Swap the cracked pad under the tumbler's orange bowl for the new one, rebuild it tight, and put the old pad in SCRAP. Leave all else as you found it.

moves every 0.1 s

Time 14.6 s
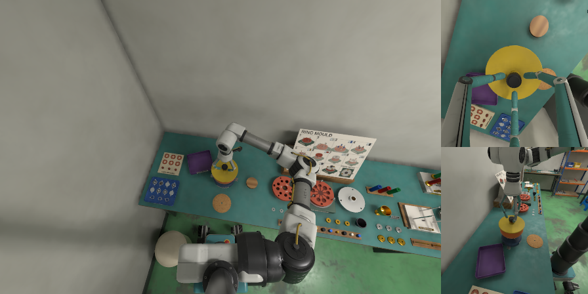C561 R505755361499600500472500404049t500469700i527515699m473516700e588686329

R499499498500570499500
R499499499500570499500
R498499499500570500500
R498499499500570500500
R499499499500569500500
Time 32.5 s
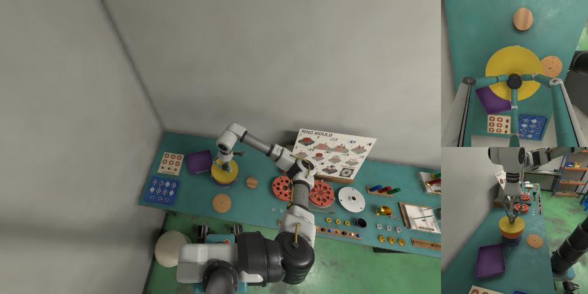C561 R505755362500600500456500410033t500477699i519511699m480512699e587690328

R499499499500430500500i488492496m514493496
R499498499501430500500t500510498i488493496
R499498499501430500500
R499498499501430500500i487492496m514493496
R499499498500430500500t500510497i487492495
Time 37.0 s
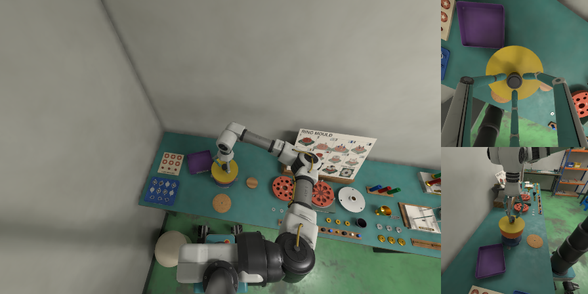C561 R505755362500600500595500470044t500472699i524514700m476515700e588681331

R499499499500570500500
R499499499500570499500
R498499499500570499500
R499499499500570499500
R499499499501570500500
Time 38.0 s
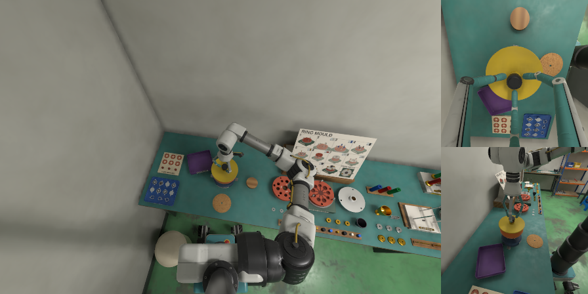C561 R505755362500600500434500425042t500473699i524514700m476514700e587692327

R499499499500557500500t500505500i496497500m505497500
R499499499500535500500t500505500i495497500m501499500
R499499499500504500500t500501500
R499499499500471500500t500505499i494497498m507494498
R499499499500448500500t500509497i488494496m514490495
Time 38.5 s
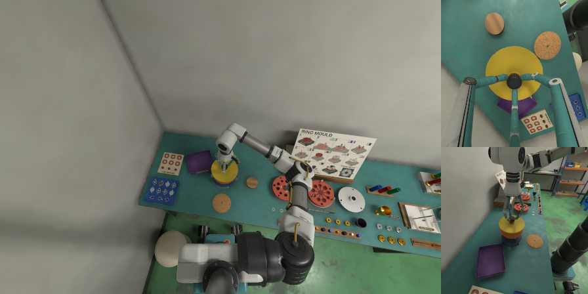C561 R505755362500600500410500455034t500476700i519512700m479512700e586694326

R499499499501435500500t500511497i489492496m515492495
R499499499501431500500t500510497i490492496m515494495
R499498499500430500500m514494496
R499498499500430500500i490491496
R499498499500430500500i490492496
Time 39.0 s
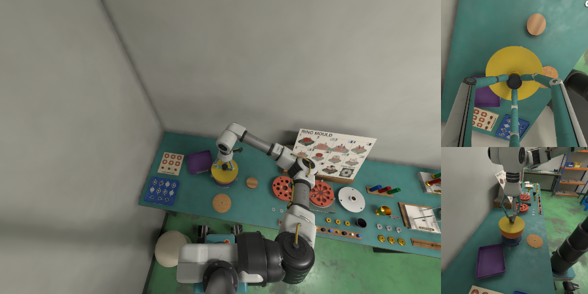C561 R505755362500600500484500401032t500477699i519511699m480512700e587688328

R499498499500430500500
R499498498500430500500
R499498499500430500500
R499498498500430500500
R499499499500429500500
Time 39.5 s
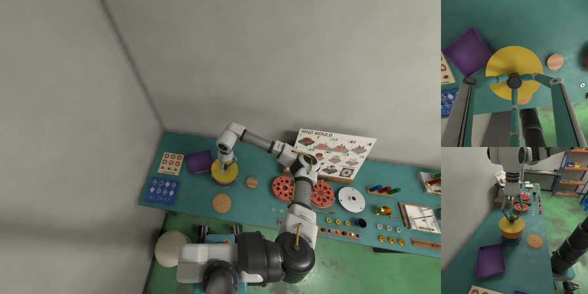C561 R505755361500600500567500426032t500477699i519511699m481512700e588682330

R499498498500429500500
R499498499500430500500
R499498498500430500500
R499498498500430500500i489492496m512495496
R499498498500430500500
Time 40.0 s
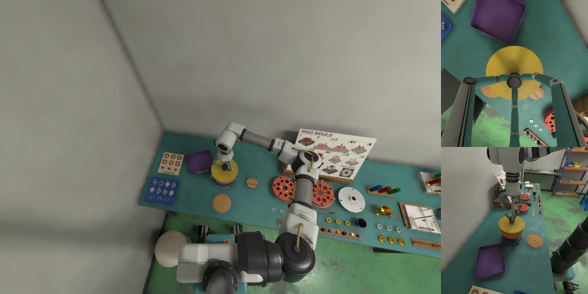C561 R505755361500600500597500526032t500477699i520511699m481512700e588678331

R500499499500430500500
R499498499500430500500t500511497i486491495m513492496
R499498499500429500500t500509497i488492496m511493496
R499498499500429500500
R499498499500429500500
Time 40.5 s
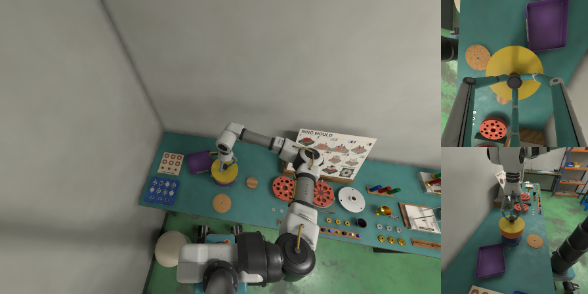C561 R505755361500600500540500591032t500478699i520511699m482512699e588674333

R499498498500430500500t500509498
R500498498500430500500
R499498499500430500500
R499498499500442500500
R499499499500463500500
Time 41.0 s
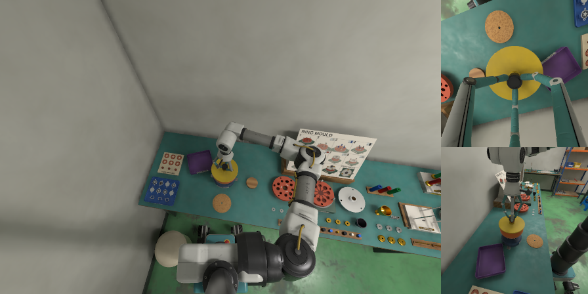C561 R505754362500600500439500579032t500477699i520511699m481512699e589671333

R499499499t500511497i486491495m513492496
R499499499500494499500t500509498i488492496m511493497
hold
hold
R499499499500502500500t500507498i491494497m509494497
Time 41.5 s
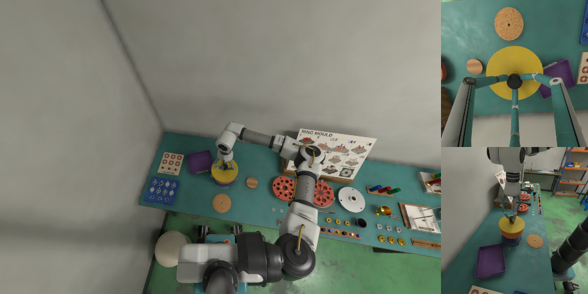C561 R505754362500600500427500569032t500477699i520511699m481513699e588670334

R499499499500507500500t500502499i497498499m503498499
R499499499500526500500t500499500i501500500m499500500
R499499499500546500500t500499500i501501500m499501500
R499499499500561500500t500498500i502501500m498501500
R500499499500567500500t500498500i502501500m498501500
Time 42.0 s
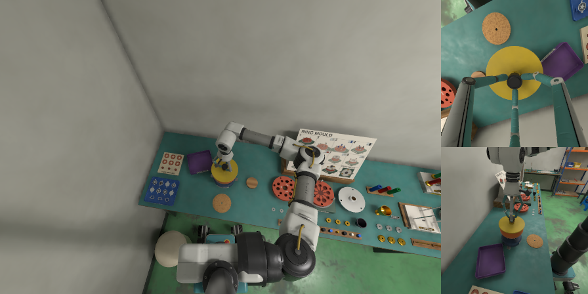C561 R505754362500600500453500588036t500476699i522512699m480513700e588672333

R500499499500569500500t500497500i503501500m497502500
R499499499500570500500i502502500m497501500
R499499498500571500500t500498500
R499499498500571500500
R499499499500570500500m499499500
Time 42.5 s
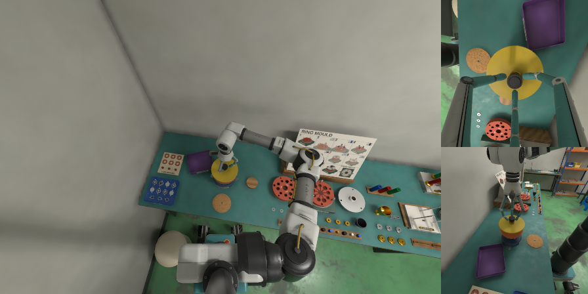C561 R505754361500600499556501583044t500472699i525514699m476515700e589675332

R499499499500570500500
R499499499500570500500
R499499499500570499500
R499499499500570499500
R499499499500570499500
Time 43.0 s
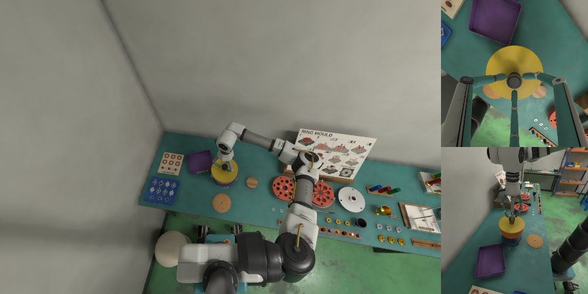C561 R505754362500600499600500508044t500472699i525514699m476514700e588679331

R499499499501570500500
R499499499501570500500
R499499498500570500500
R499499498500570500500
R498499499500570500500
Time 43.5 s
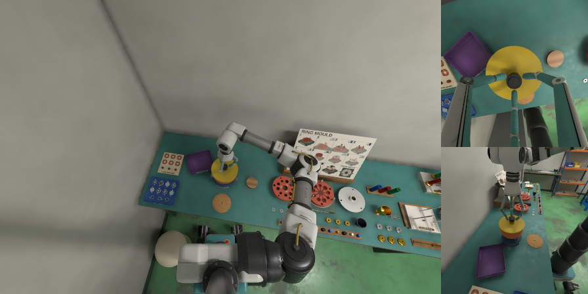C561 R505754362499600500553500415044t500472699i525514699m476514700e588684330

R499499499500570499500
R499499499500571500500
R499499499500571500500
R499499499500570500500
R498499499500570500500t500502500i498499500m503498500
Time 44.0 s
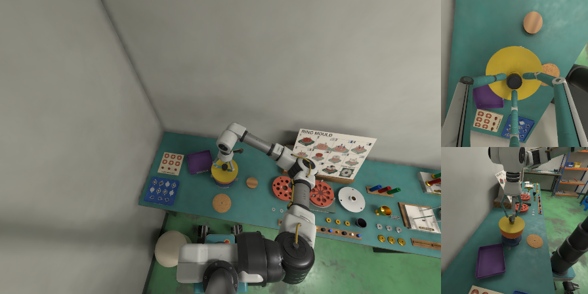C561 R505754362499600500466500406044t500472699i525514699m476514700e587689328

R498499499500570499500t500504500i496498500m505497500
R498499498500566500500i496498500
R499499499500547500500t500504500i496498500m505497500
R500499499500521500500t500499500i496498500m501500499
R500499499500487499500i499500500
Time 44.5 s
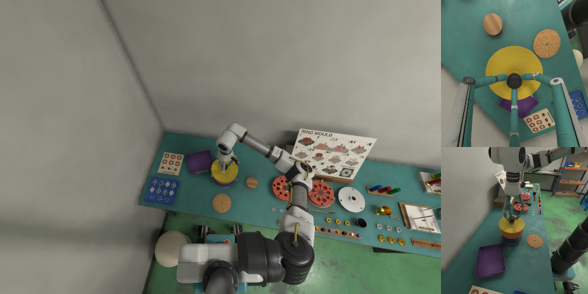C561 R505754362500600500406500466036t500475699i521512700m479512700e586694326

R499499499500458499500t500505499i494496498m508495497
R499499499500440500500t500511498i488493496m515492496
R499499499500432500500t500511497i487492495m515491495
R500498499500431500500t500511497i485492495m516491495
R499498499500430500500t500512496i483491494m517489494
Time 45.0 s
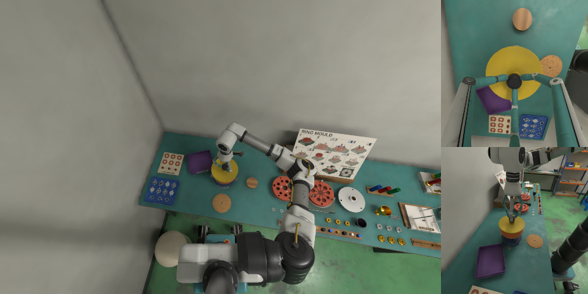C561 R505754362500600500446500416033t500477699i519511699m481512699e587689328

R499498499500430500500t500513496m518488494
R499498499500429500500
R499498499500429500500
R499498499500429500500
R499499499500430500500
